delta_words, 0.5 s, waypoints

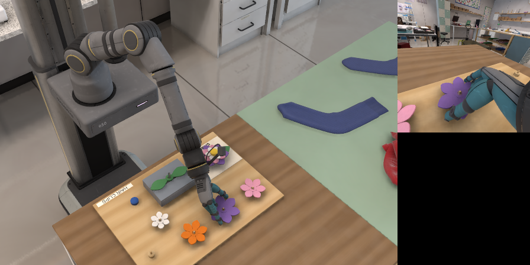R 60 1055 660, 59 79 -14, -22 0 -97, 53, tips 13 -5 104, 13 84 105, 5 37 62. Base. Camera 1083, -1 74 67, 100 1 0

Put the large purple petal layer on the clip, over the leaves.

R right 0 tipaway 0 close 10t500508500i500494500m500500499 B500500500
